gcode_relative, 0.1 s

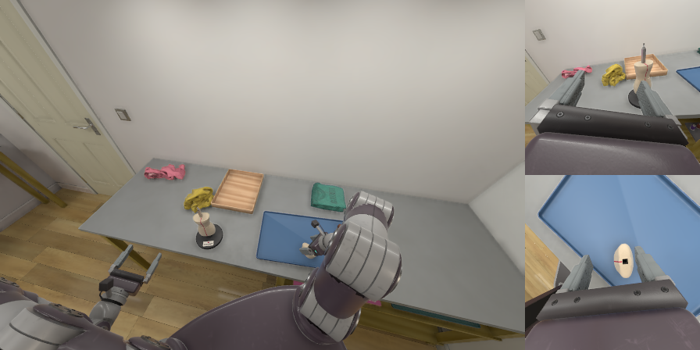R 312 -350 103, 44 21 -87, 43 -90 0, 76. L 412 301 267, 90 -43 -7, -43 -83 -35, 94. Base. Head -18 43. Camera 20 -26 920, 69 -23 -69, -31 -95 0

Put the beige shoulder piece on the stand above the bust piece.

T1 G91 G1 X-4.5 Y-6.9 Z-1.9 A0.5 B-0.6 C-1.0 S75.9
